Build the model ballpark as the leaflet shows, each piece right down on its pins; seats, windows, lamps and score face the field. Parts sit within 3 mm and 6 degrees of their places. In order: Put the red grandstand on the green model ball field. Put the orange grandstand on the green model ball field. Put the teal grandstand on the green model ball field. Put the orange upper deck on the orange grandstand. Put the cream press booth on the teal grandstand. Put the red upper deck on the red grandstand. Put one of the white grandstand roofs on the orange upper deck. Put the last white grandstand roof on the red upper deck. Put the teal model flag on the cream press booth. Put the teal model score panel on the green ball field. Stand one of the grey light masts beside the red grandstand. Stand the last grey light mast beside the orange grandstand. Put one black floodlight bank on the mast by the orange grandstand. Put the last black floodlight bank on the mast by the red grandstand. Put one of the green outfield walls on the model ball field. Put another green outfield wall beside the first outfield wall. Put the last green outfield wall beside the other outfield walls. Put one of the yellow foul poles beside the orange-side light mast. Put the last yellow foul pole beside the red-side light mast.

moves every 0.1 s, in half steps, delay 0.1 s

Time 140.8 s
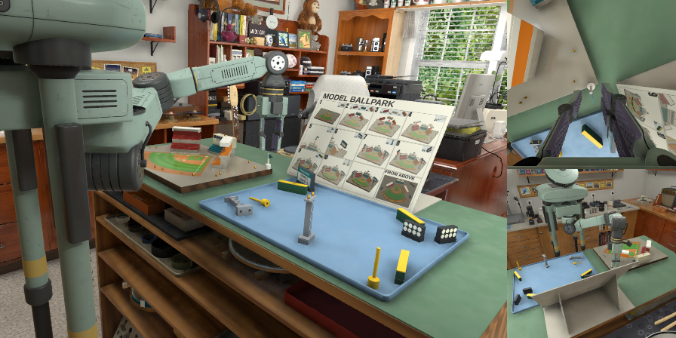C516 R518559538500600500594500535033e435521511

R500502500
hold
hold
R500516498500488500500
R499532496500476500500
R500550498500474500500
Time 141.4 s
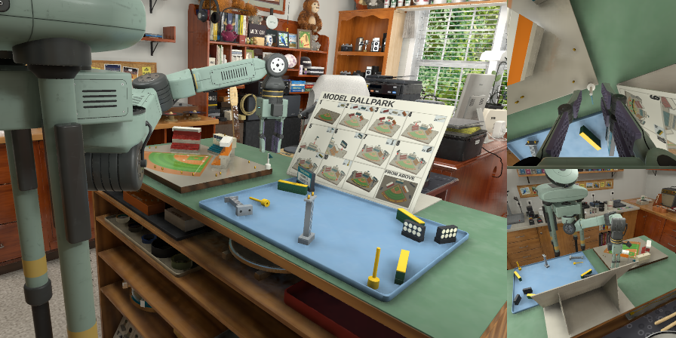C516 R517561538500600500592500540033e434522512

R500554498500482500500
R500550498500490500500
R500536500
R500520500
R500510500
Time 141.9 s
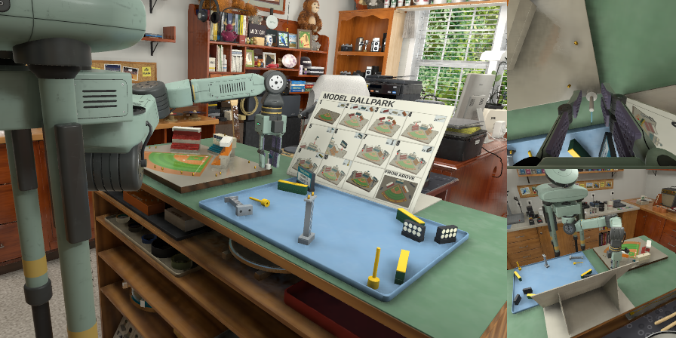C516 R517573538500600500586500550033e432527513

hold
hold
hold
R500500500500500500478
hold
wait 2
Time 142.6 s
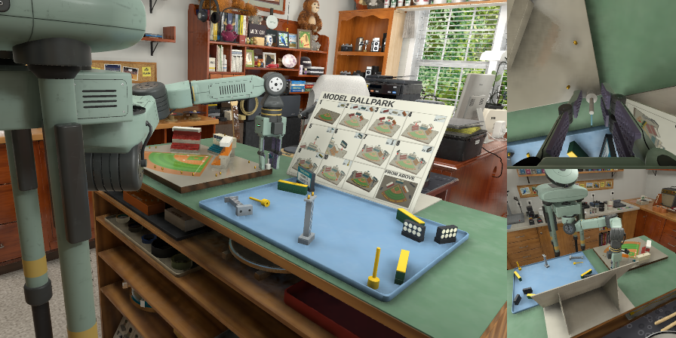C516 R517574538500600500586500550030e432527513

hold
hold
hold
R500498500500500500493
R500486500
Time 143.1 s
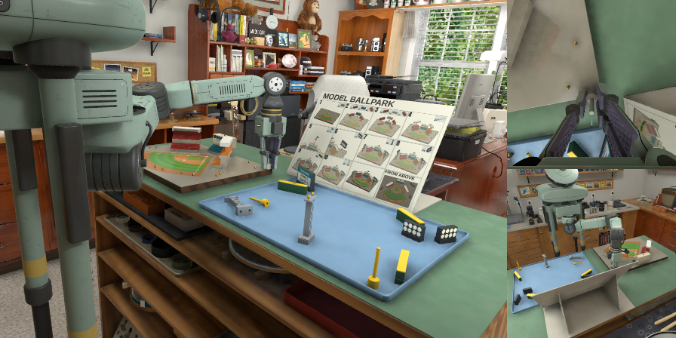C516 R517574538500600500586500550016e432527513

R498464502
R488442521500498500500
R473428555500494500500
R455430584500490500500
R436446602500488500500
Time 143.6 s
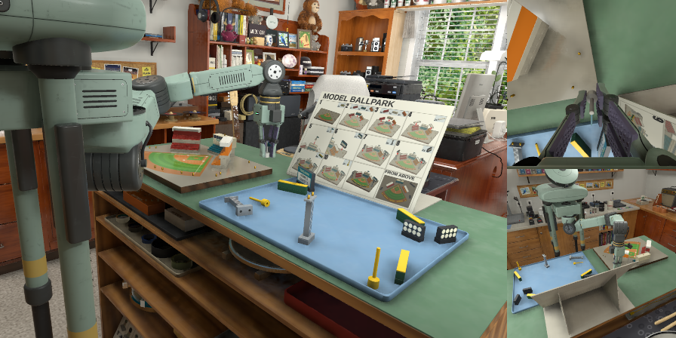C516 R514561545500600500585500553016e433521511

R422464603502488500500
R410472602502486500500
R404476593502486502500
R398482584500486502500
R408492567502488502500
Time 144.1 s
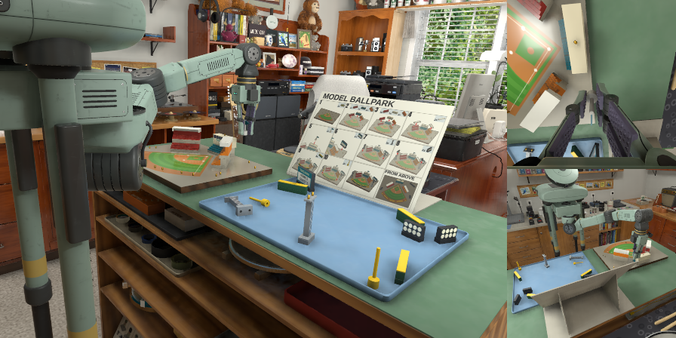C516 R495552568501600499579500561016e431518510

R432506544502492502500
R462512523
R484510510
hold
R498502500500498500500
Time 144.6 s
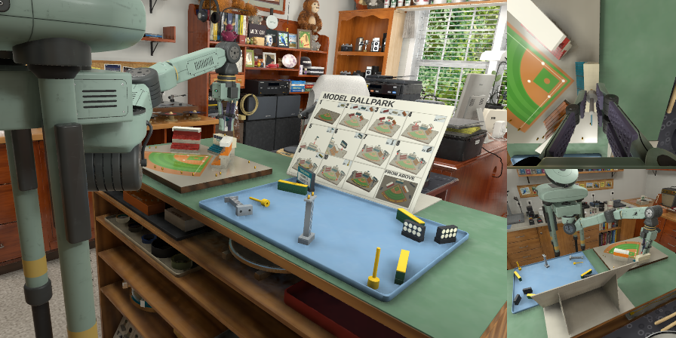C516 R479553579500600500575500566016e427519510

hold
hold
R502500500
hold
hold
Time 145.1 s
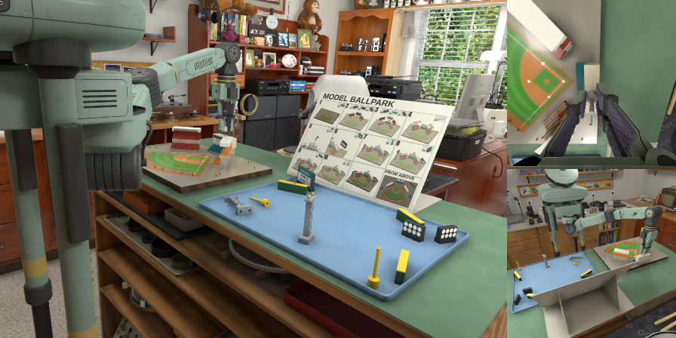C516 R479553579500600500575500567016e427519510

hold
R502500500
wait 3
R498502500
R498506500
R498510500
R498512500
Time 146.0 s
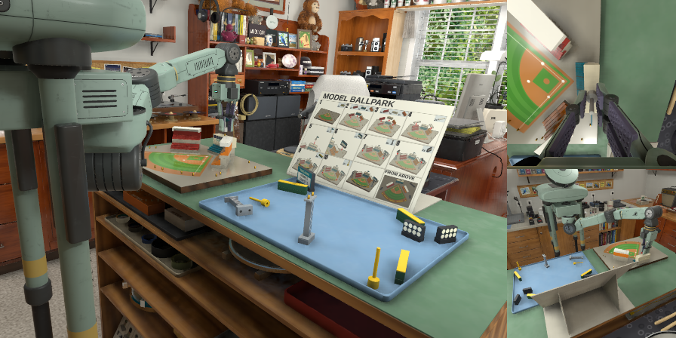C516 R479553579500600500575500567016e427519510

R498510500
R500510500
R500510500
R500510500
R500508500
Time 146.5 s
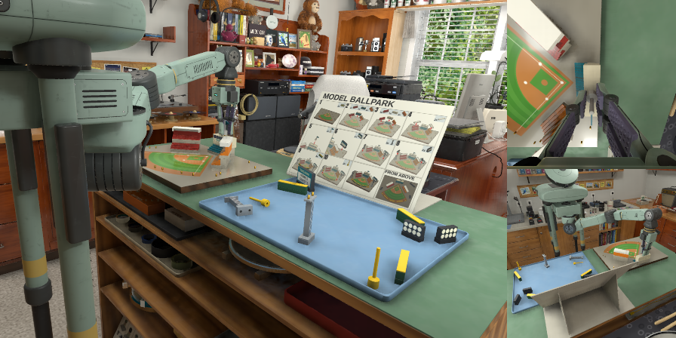C516 R479556579500600500575500567016e426520511

R500504500
R500502500
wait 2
R500502500500500500510
R500502500500500500508
hold
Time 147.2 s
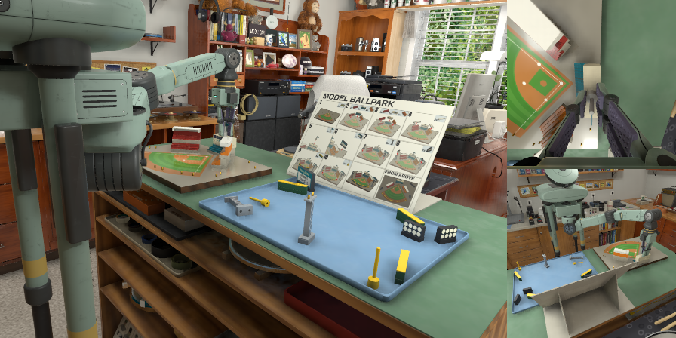C516 R479557579500600500575500567016e425521511

hold
R500486500
R500462500
R508430492
R523404476500504500500
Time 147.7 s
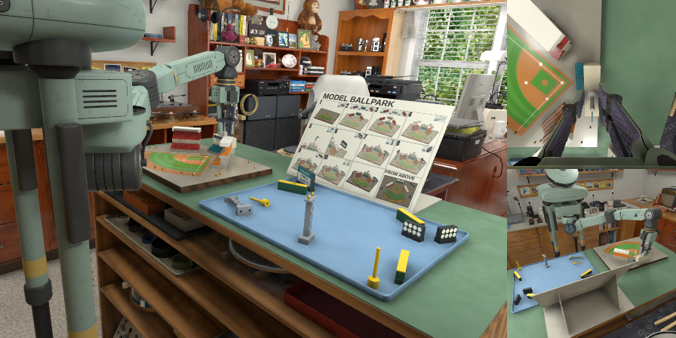C516 R479554579500600500575500567024e427519510

R548412450500508500500
R573450422500512500500
R588496405500514500500e494498501
R593524402500514500500e495514507
R595536399498514500500
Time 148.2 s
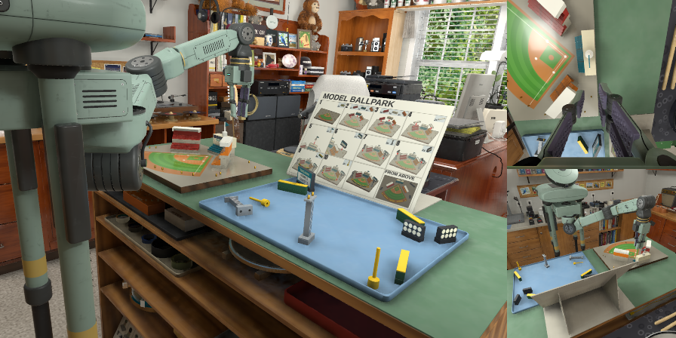C516 R496539561500600501580500560024e431512508

R595540399498516500500
R595540399498516498500
R595540399498516498500
R594540397498516498500
R593540400500514498500
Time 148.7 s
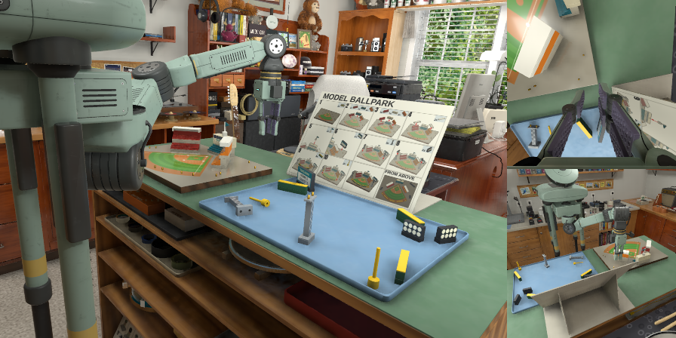C516 R518548538500600500587500549024e437515509

R591540402500514500500
R588542407498514500500
R575544420498512498500e561522499
R553540443500508498500e543526501
R528530469500504498500e523518501
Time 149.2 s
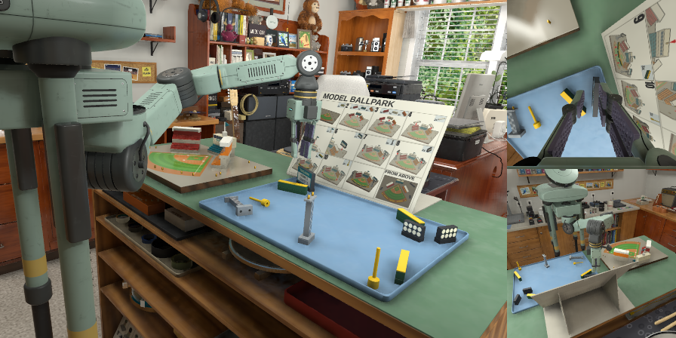C516 R540559513499600500593500538024e453518509

R512516487
hold
hold
hold
hold
hold
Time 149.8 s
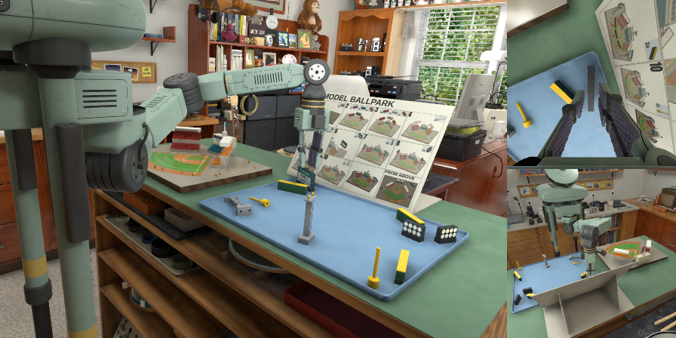C516 R544563509500600500593500536024e456520509

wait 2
R498514502500502500504
R498528502
R498542502
R500548500
R498542498
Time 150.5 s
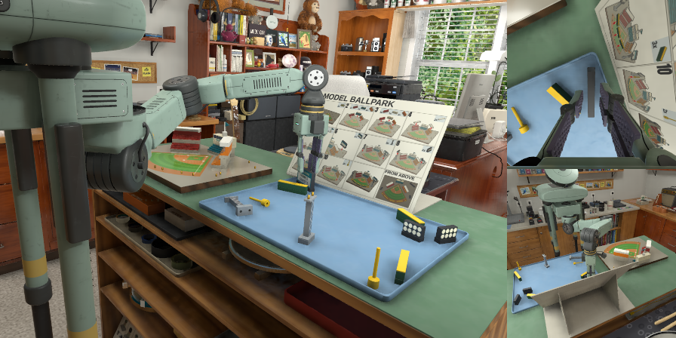C516 R544568509500600500594500535028e455523510

R500528500
R500514500
R500508500
hold
hold
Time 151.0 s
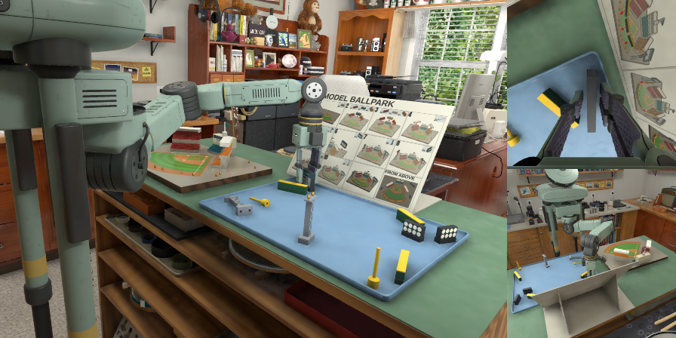C516 R544575509500600500594500535028e454526511

hold
R500500500500500500480
hold
hold
hold
hold
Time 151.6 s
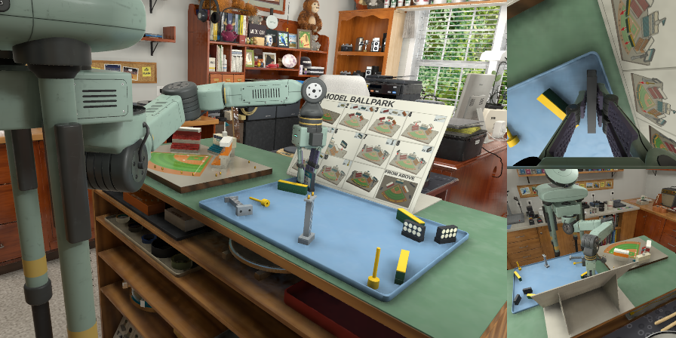C516 R544575509500600500594500535012e454526511

hold
hold
hold
R500488500500500500490
R500468500
R485454514
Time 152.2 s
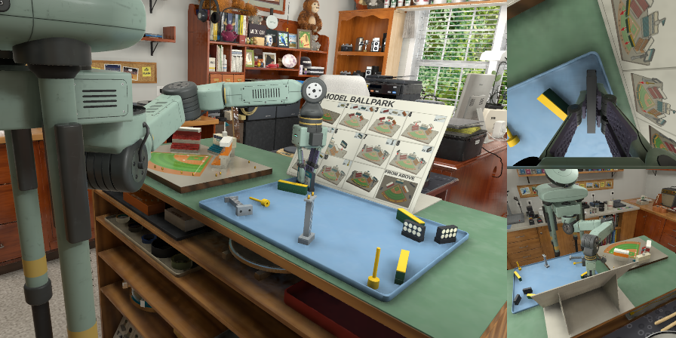C516 R544574509500600500594500535011e454526511

R457452538500502500500
R432462562500504500500
R414476576
R407486582500504500500
R402492585500504502500
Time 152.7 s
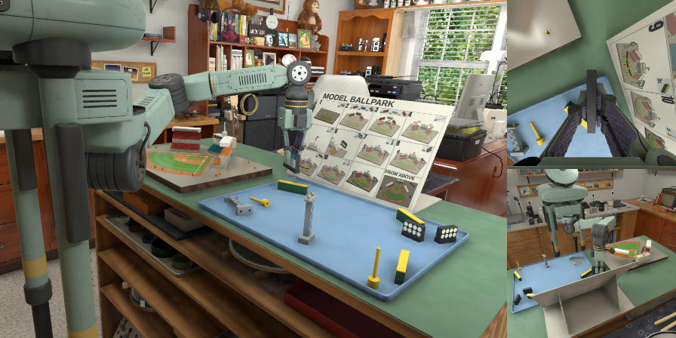C516 R531564520501600500594499533011e443521511

R406496584500504502500e433512502
R411500579500504502500
R428508565500504500500
R450516544
R473516524
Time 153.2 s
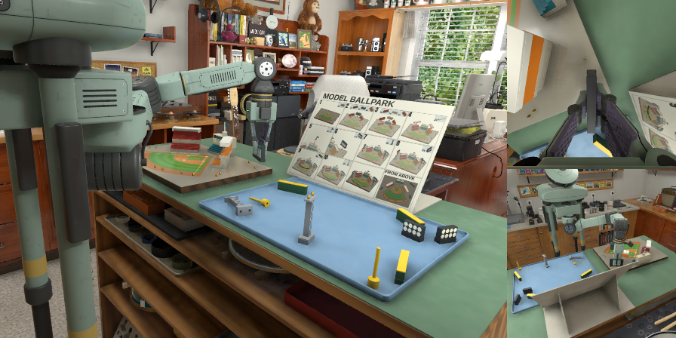C516 R507564542501600500595499530011e424525512

R490510508
hold
R500500500
hold
hold
hold
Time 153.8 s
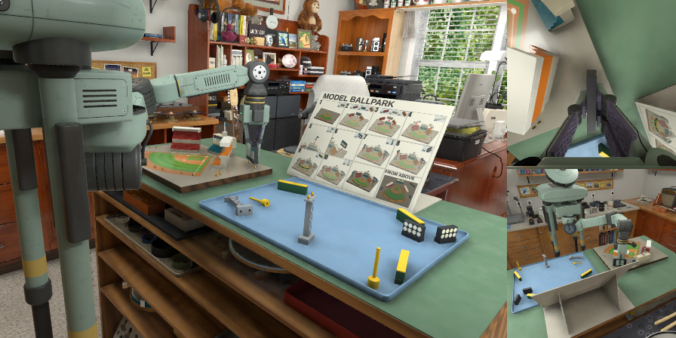C516 R505566544500600500596500530011e423525512

R500502500
R500506500
R500510500
R500510500
R500510500
R500510500
